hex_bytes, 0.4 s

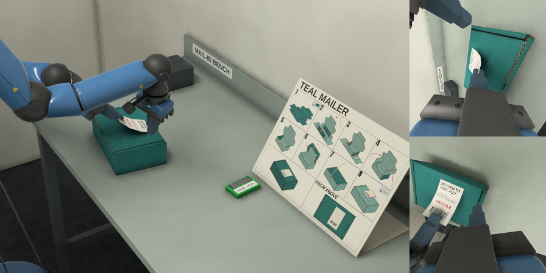R -135 921 1468, -10 96 25, 79 23 -57, 0. L -241 922 1531, 65 71 29, -64 71 -29, 0. Base. Camera 1055, 1 54 84, 100 -1 0

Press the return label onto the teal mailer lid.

98C5F29678C98705D4FC07FE909892800800800FF0800800800
